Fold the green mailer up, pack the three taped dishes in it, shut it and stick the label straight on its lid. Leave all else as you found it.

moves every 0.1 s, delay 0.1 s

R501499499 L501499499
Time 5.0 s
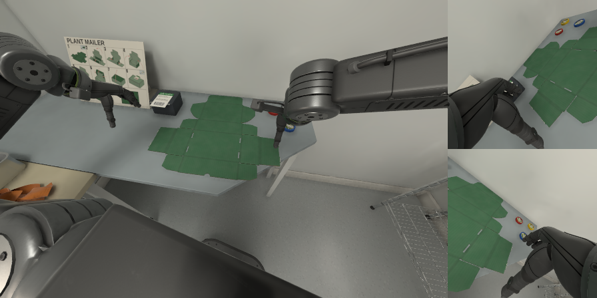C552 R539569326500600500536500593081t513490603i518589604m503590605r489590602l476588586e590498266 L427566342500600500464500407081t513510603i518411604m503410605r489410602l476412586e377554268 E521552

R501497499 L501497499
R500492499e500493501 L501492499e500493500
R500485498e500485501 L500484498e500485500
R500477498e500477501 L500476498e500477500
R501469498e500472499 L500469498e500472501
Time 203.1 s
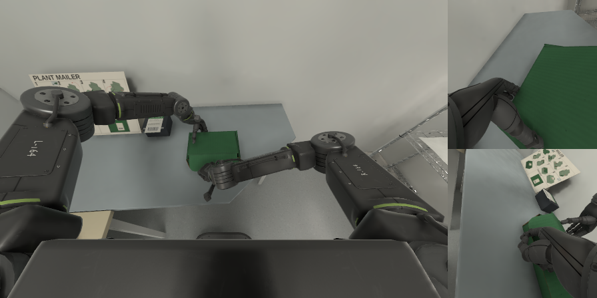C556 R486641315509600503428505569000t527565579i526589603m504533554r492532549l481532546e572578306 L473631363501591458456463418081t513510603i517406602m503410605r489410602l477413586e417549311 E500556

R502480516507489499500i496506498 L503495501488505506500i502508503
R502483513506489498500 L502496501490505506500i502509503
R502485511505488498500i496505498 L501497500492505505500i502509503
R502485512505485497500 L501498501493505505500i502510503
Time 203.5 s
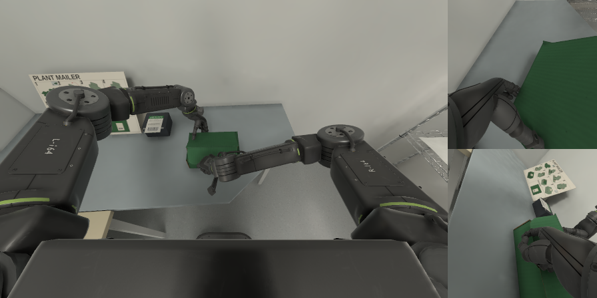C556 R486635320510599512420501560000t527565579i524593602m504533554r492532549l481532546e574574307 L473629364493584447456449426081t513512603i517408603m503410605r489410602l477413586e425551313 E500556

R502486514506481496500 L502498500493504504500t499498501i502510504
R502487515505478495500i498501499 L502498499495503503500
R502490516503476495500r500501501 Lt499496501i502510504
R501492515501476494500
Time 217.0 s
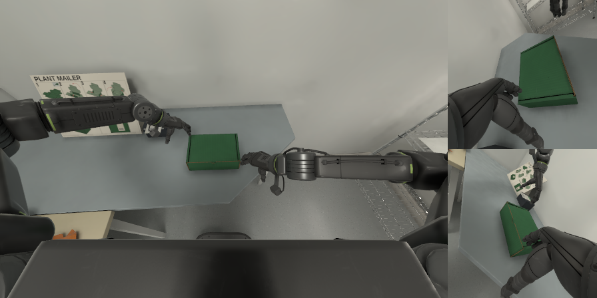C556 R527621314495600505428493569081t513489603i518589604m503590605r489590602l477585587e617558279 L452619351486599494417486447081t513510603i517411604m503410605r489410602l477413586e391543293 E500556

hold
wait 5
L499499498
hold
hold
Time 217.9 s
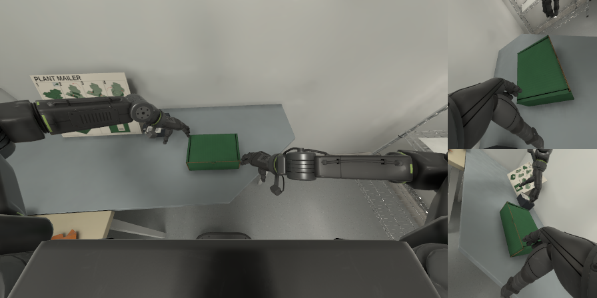C556 R527621314495600505428493569081t513489603i518589604m503590605r489590602l477585587e617558279 L451618350485599495415485449081t513510603i517411604m503410605r489410602l477413586e390543292 E500556

hold
hold
hold
Re501500501 L501500499e498516497
Le495529493
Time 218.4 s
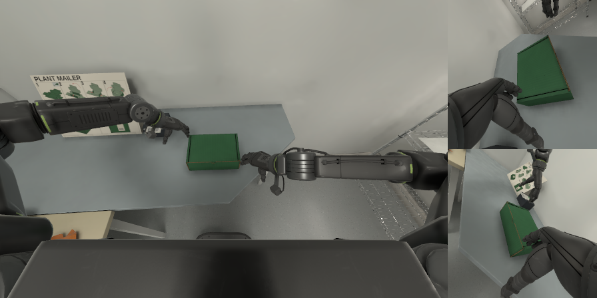C556 R527621314495600505428493569081t513489603i518589604m503590605r489590602l477585587e617558279 L451618350485599495415485449081t513510603i517411604m503410605r489410602l477413586e390543292 E500556

Le495536492
L499499499500500500500e496537491
Le498537491
Le500538491
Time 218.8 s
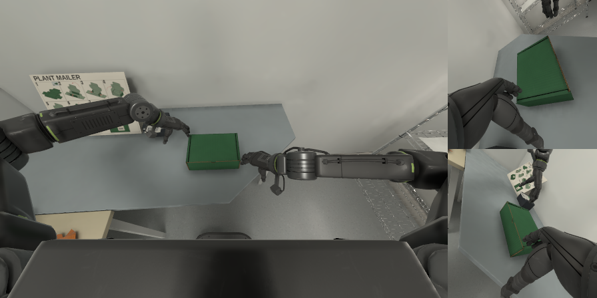C556 R527621314495600505428493569081t513489603i518589604m503590605r489590602l477585587e617557280 L451618350485599495415485450081t513510603i517411604m503410605r489410602l477413586e388554289 E500556

L500500499500500500500e502538491
L500500499e505538492
Le507539492
Le509540491
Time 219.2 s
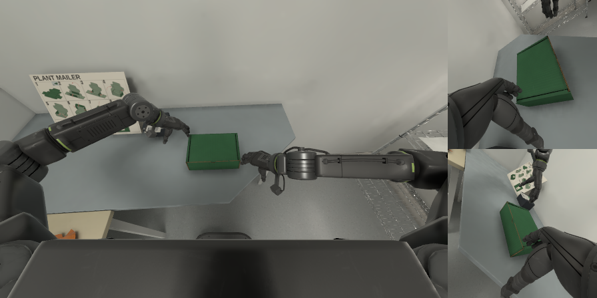C556 R527621314495600505428493569081t513489603i518589604m503590605r489590602l477585587e617557280 L451618350485599495415484450081t513510603i517411604m503410605r489410602l477413586e389566286 E500556

Le510535493
L499499499
hold
hold
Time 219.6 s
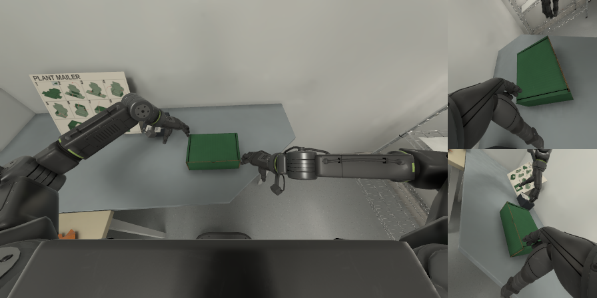C556 R527620314495600505428493569081t513489603i518589604m503590605r489590602l477585587e617557280 L451617350485599495415485450081t513510603i517411604m503410605r489410602l477413586e391573284 E500556

hold
hold
L496500499502498498500t500499500i500504501m500502500r500503500l500502501
L491500499505495495500t500493501i500512501m500508500r500508500l500506503
L484501498509492492500t500489501i500516501m500513500r500513500l500510505
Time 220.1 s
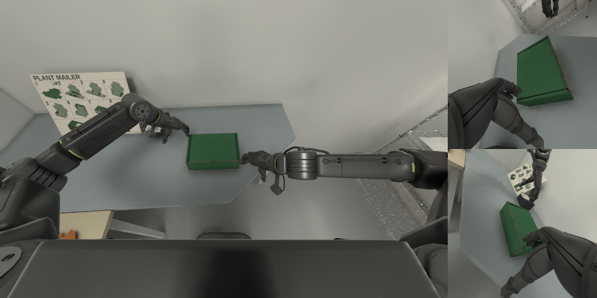C556 R527620314495600505428493569081t513489603i518589604m503590605r489590602l477585587e617557280 L450617350485599496415485449081t513510603i517412604m503411605r489410602l477414587e391574283 E500556

L478502498513489489500t500485500i500513500m500513500r500513500l500511504
L474502498515487487500t500487500i500512500m500512500r500513500l500512502
L473502498516486486500t500488500i500512500m500512500r500513500l500511501
L472502498516486486500t500493500i500505500m500512500r500511500l499503500
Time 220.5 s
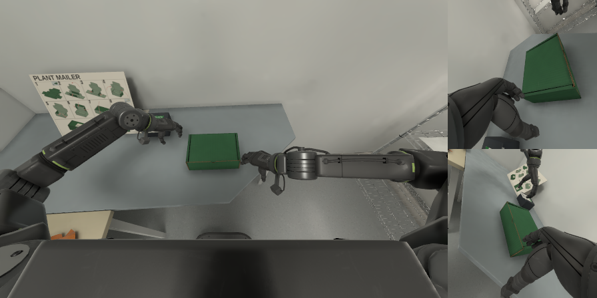C556 R527620314495600505428493569081t513489603i518589604m503590605r489590602l477585587e617557280 L444618350497600508422503438051t513493604i517431605m503428605r489428602l478430592e383573271 E500556

L473502498516486486500t500494500i500505500m500505500r500505500l499503500
L473503498516486486500t500496500m500504500r500503500l500503500
L473503498516486486500t500496500
L473503499516486486500t500499500m500501500
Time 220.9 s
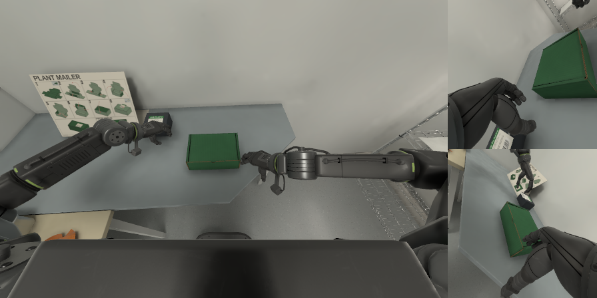C556 R527620314495600505428493569081t513489603i518589604m503590605r489590602l477585587e617557280 L437619351509597523432523430037t513486604i517437605m503436605r489436602l477435592e378570263 E500556

L473503498516486486500t500491499i500505500m500503500
L474503498516487486500t500498500i500501500m500501500
L475503498516487486500t500492499i500504500m500503500
L475503498516487486500t500503500i500497500m500499500
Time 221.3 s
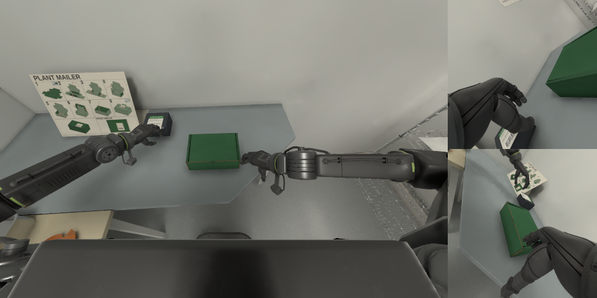C556 R527620314495600505428493569081t513489603i518589604m503590605r489590602l477585587e617557280 L427620352519588544451547427029t513481604i517441605m504439605r489437602l477436592e376570252 E500556

L474504498516486486500
L473505498516485486500
L473507500515485486500
L476512505515485487500
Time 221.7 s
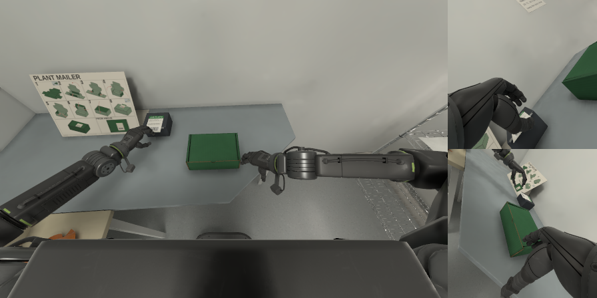C556 R527620314495600505428493569081t513489603i518589604m503590605r489590602l477585587e617557280 L421620352524577559468564430032t513483604i517438605m504438605r489437602l477436592e378578244 E500556

L481517512515486488500
L488525520514487488500
L493530526513488489500
L497529527511490490500
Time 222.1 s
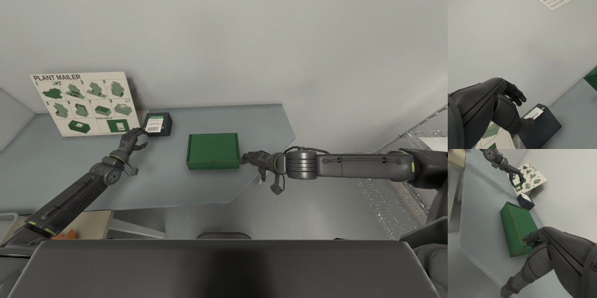C556 R527620314495600505428493569081t513489603i518589604m503590605r489590602l477585587e617557280 L414625356524562574488578438033t513483604i517438605m504438605r489437602l477436592e386591242 E500556

L500523523508492493500
L501514515505495496500
L501507507
hold
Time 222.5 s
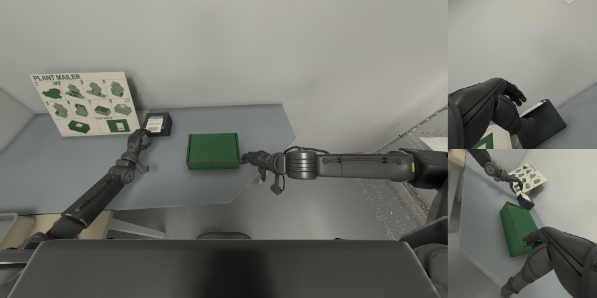C556 R527620314495600505428493569081t513489603i518589604m503590605r489590602l477585587e617557280 L413633364522552582501584446033t513483604i517438605m504438605r489437602l477436592e394600248 E500556

hold
hold
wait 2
L500499506t500498500i500503500m500502500r500503500
L500500512t500496500i500505500m500505500r500505500l500503500
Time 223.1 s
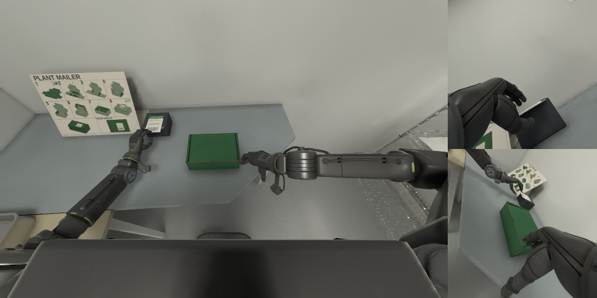C556 R527620314495600505428493569081t513489603i518589604m503590605r489590602l477585587e617557280 L413634365522552583502585447033t513483604i517438605m504438605r489437602l477436592e396601250 E500556

L499500517
L499501519t500496500i500505500m500505500r500505500l500503500
L499501519i500505500m500505500r500505500l500504500
L499500518t500497500i500505500m500505500r500505500
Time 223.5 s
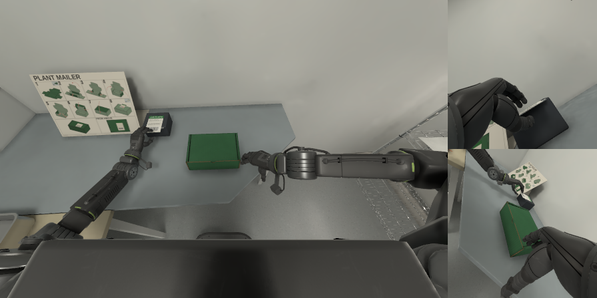C556 R527620314495600505428493569081t513489603i518589604m503590605r489590602l477585587e617557280 L413634369522552583502585447024t513479604i517443605m504443605r489442602l477439592e397601254 E500556

L499500513i500505500m500505500r500505500l500504499
Lt500497500i500505500m500505500r500505500l500505499
L500499502t500497500i500505500m500505500r500505500l500505500
Lt500497500i500505500m500505500r500505500l500504500
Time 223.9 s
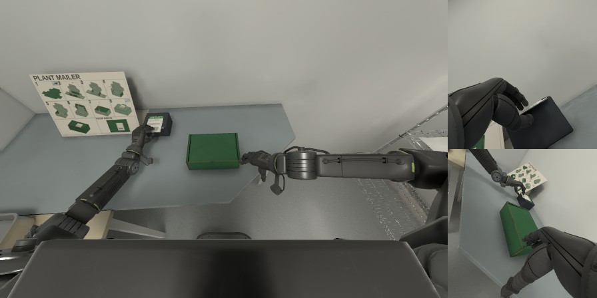C556 R527620314495600505428493569081t513489603i518589604m503590605r489590602l477585587e617557280 L412634374522552583502585447015t513477604i517449605m504449605r489449602l477444591e398601259 E500556

Lt499497500i500505500m500505500r500505500l500504500
Lt499497500i500506500m500505500r500505500l500505500
Lt500496501m500500499r500505500l500505500
Lt500496500m500499499r500500499l500505500
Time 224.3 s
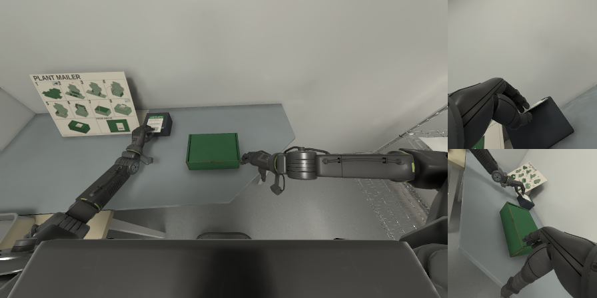C556 R527620314495600505428493569081t513489603i518589604m503590605r489590602l477585587e617557280 L412634374522551583502585447006t512473604i517455606m503454606r489454603l477449592e398601259 E500556

Lt500495500l500505500
Lt500498499i500503499m500500501r501503499l500505500e497495504
Lt501494498i500506498m500502500r501502499l500506500e492490507
Lt501488496i499509497m500504499e490487509
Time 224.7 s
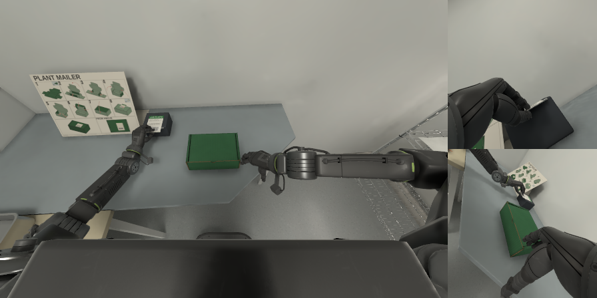C556 R527620314495600505428493569081t513489603i518589604m503590605r489590602l477585587e617557280 L412634374522552583502585447003t512470605i517457606m503453605r489454603l477457592e397599260 E500556

L500498498t502485495i499510496m500504498r500503499e489487507
L500492496r500502499e489489501
L500486493i499510496m500505498
L501481489r500502499l501502499
